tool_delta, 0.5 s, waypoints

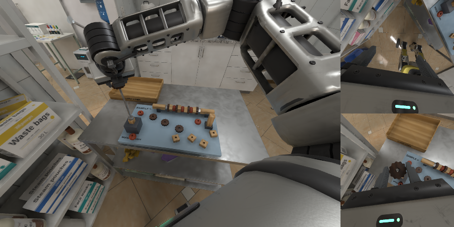R -199 228 379, -32 74 59, 87 -1 49, 46. L -358 125 33, 0 100 0, 90 0 44, 110. Head -26 47. Camera 546, 0 73 69, 100 0 0

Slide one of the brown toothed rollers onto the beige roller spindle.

R425500582500500500489 L500500500
